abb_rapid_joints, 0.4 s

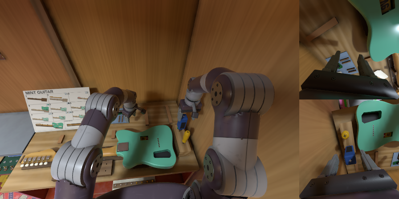R joints 9 14 14 103 0 48 -9, 431 -250 254, 1 0 -100, 0 100 0, 66. L joints -17 44 21 66 -10 42 75, 566 63 123, 14 8 -99, -78 62 -6, 54. Torso joints 727. Base. Camera 25 -10 807, 71 -7 -70, -10 -99 0
T_ROB_R: MoveAbsJ [9.4,13.9,13.8,103.0,0.2,48.4,-9.4], vmax, fine, tool0;
T_ROB_R: g_MoveTo 66.2;
T_ROB_L: MoveAbsJ [-16.8,43.8,21.5,66.5,-9.8,42.0,75.5], vmax, fine, tool0;
T_ROB_L: g_MoveTo 54.4;
Set_torso [726.7];
Set_base [0.0,0.0,0.0];

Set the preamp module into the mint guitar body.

T_ROB_L: MoveAbsJ [-9.9,57.0,13.9,52.1,-10.0,43.5,43.3], vmax, fine, tool0;
Set_base [0.0,-0.2,0.0];
